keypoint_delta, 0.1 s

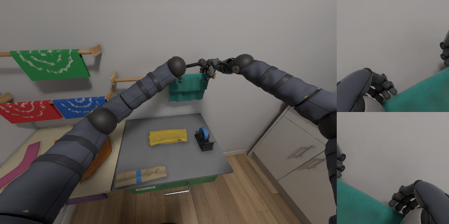R 198 238 620, -29 84 45, -13 -50 86, 46, tips 15 16 125, 21 77 125, 4 78 125, -12 78 122, -27 80 109. L 59 237 600, 15 84 52, 12 50 -86, 46, tips 15 -16 125, 21 -77 125, 4 -77 125, -13 -78 122, -28 -79 110. Base. Head 0 39. Camera 1408, 0 63 78, 100 0 0

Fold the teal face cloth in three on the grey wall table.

R500500500500498504501503496t500501500i500499500m500498499r500500500l500499500 L500500500501502496499498504t500500500i500500500m500500500r500501500l500500500 B500500500
